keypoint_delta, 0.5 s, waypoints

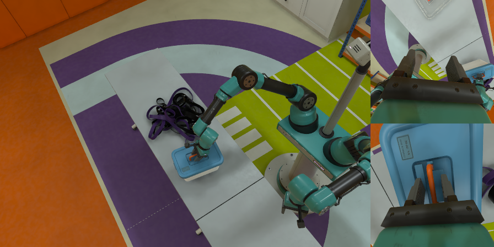R -99 1639 810, -47 87 -18, -35 1 94, 38. L 324 1311 374, -1 98 -17, -96 4 28, 70. Camera 1805, -8 84 54, 100 10 0

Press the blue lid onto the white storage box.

R505483503503499493498499505 L500500500
